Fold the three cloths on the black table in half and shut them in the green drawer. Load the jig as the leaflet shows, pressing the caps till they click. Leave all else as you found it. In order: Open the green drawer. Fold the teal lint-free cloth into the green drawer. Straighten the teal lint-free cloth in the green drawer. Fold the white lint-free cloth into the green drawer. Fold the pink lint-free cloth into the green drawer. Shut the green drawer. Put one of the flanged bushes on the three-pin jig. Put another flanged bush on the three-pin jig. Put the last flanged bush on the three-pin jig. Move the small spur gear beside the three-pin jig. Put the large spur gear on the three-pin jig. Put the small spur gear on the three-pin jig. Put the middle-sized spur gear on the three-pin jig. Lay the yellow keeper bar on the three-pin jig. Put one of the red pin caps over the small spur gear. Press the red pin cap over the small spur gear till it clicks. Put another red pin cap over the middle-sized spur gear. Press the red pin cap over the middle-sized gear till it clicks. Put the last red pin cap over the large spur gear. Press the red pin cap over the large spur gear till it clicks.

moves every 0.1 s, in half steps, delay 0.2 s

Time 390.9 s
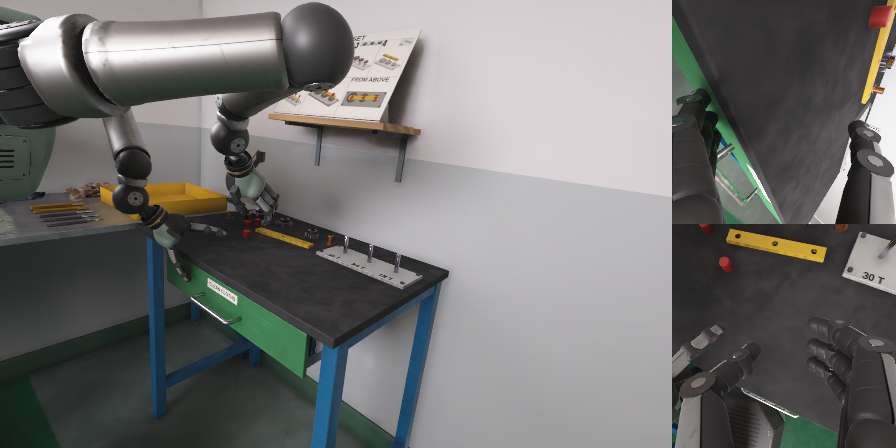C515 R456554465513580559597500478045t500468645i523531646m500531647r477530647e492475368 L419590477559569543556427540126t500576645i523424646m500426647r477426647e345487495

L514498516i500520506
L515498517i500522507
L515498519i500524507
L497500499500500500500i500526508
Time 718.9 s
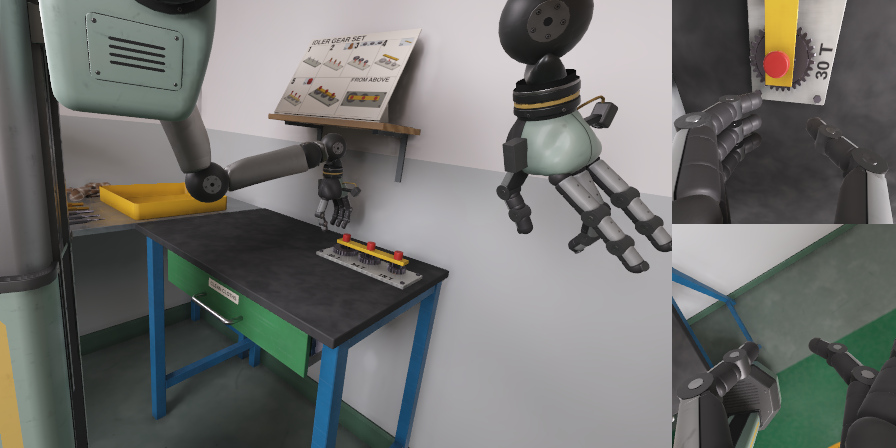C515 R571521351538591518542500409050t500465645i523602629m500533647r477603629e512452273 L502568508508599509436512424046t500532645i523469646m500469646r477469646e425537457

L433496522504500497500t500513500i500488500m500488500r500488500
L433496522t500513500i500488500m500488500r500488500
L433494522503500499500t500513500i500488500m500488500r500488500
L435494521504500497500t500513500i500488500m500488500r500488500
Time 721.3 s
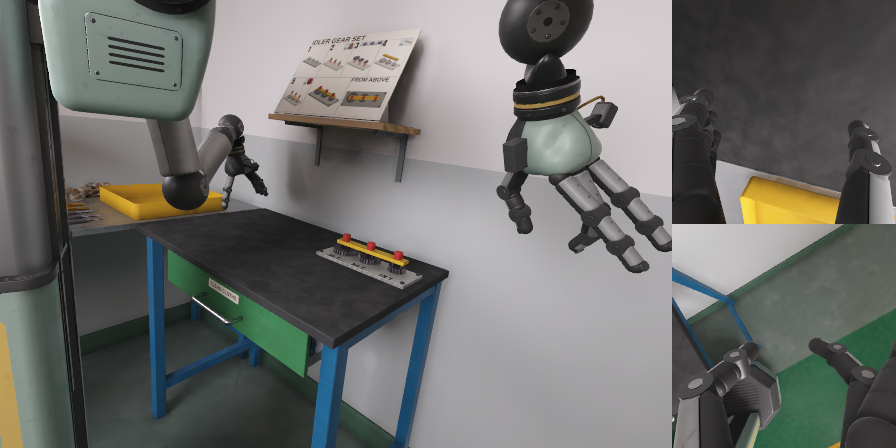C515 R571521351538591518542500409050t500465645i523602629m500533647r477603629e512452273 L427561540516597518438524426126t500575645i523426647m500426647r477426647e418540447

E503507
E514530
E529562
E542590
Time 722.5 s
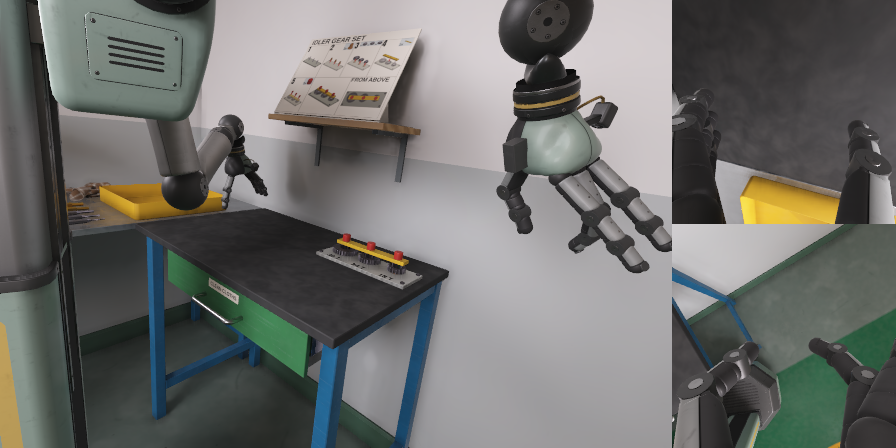C515 R571521351538591518542500409050t500465645i523602629m500533647r477603629e512452273 L427561540515597518438524426126t500575645i523426647m500426647r477426647e418540447

hold
hold
hold
hold
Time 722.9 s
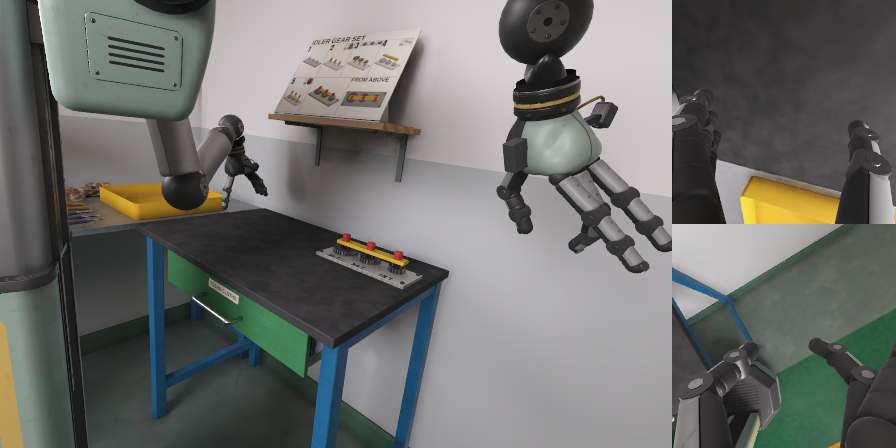C515 R571521351538591518542500409050t500465645i523602629m500533647r477603629e512452273 L427561540515597518438524426126t500575645i523426647m500426647r477426647e418540447

hold
hold
hold
hold
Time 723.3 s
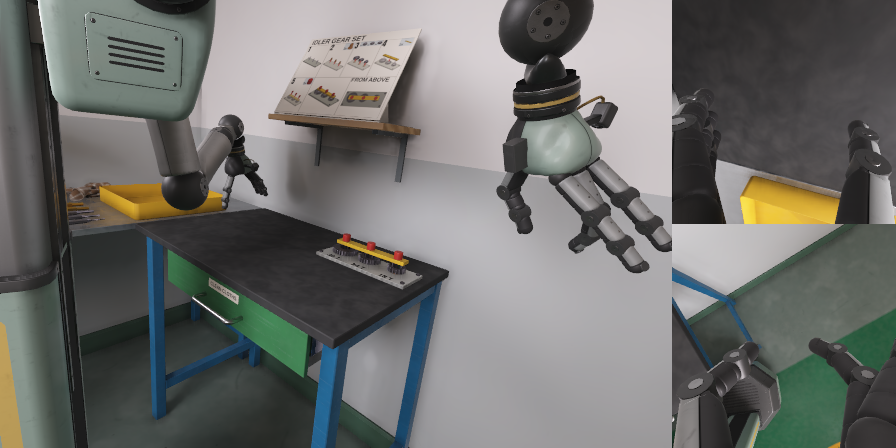C515 R571521351538591518542500409050t500465645i523602629m500533647r477603629e512452273 L427561540515597518438524426126t500575645i523426647m500426647r477426647e418540447

done
